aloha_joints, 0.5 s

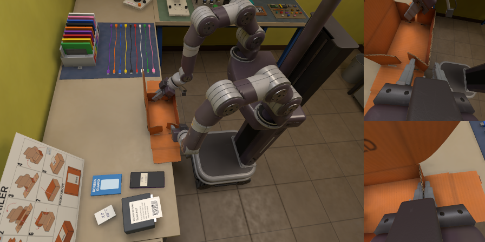R joints -13 38 47 93 13 -40 -1, 508 -118 793, 68 1 -74, 2 -100 1, 7. L joints 14 46 36 91 -105 -52 5, 413 99 816, 6 -77 -64, -100 -3 -7, 48. Torso joints 700. Base. Camera 560 641 1709, -16 -54 -83, -99 14 10
[0.236, 0.796, 0.628, 1.580, -1.831, -0.910, 0.081, 0.51, -0.227, 0.661, 0.821, 1.620, 0.223, -0.706, -0.022, 0.07, 0.700, 0.000, 0.000, 0.000]

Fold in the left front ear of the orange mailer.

[0.190, 0.772, 0.661, 1.605, -1.754, -0.898, 0.033, 0.08, -0.230, 0.665, 0.822, 1.618, 0.232, -0.711, -0.028, 0.00, 0.699, 0.000, 0.000, 0.000]
